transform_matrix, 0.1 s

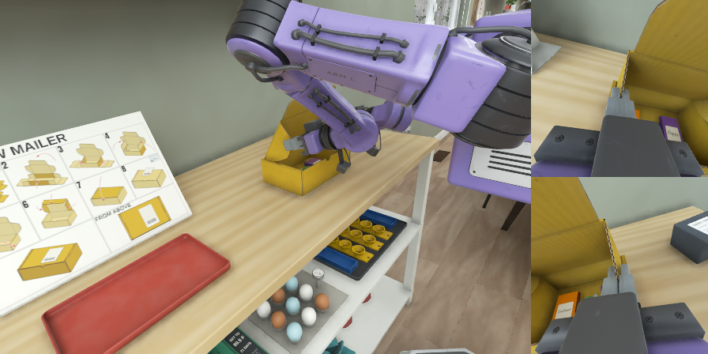R 539 -110 127, 95 -3 -32, -5 -100 -4, 6. L 533 99 139, 95 6 -31, 7 -100 3, 2. Base. Camera -9 668 423, 68 -59 -43, -69 -72 -10
right matrix: 0.314 -0.048 0.948 0.539 -0.051 -0.998 -0.034 -0.110 0.948 -0.038 -0.316 0.127; gripper: 0.006
left matrix: 0.308 0.070 0.949 0.533 0.054 -0.997 0.056 0.099 0.950 0.034 -0.311 0.139; gripper: 0.002
base: 0.000 0.000 0.000

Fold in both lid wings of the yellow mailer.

right matrix: 0.148 0.024 0.989 0.532 0.014 -1.000 0.022 -0.114 0.989 0.011 -0.148 0.110; gripper: 0.000
left matrix: 0.147 -0.002 0.989 0.523 -0.012 -1.000 0.000 0.102 0.989 -0.012 -0.147 0.122; gripper: 0.000
